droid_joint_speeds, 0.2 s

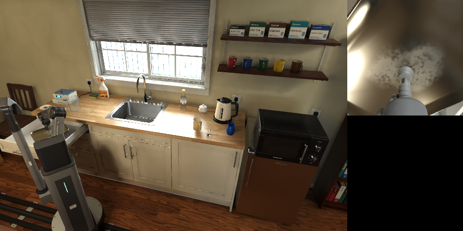R joints 48 28 60 106 149 -56 44, 528 -4 117, 12 -1 -99, -34 -94 -3, 0. Torso joints 335. Base. Camera -1536 -56 1288, 72 -47 -51, -55 -84 -1

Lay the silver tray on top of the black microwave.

[0.67, -0.10, 0.82, -0.06, 0.08, -0.46, -0.16, 1.00, -0.002, 0.000, 0.000, 0.00]
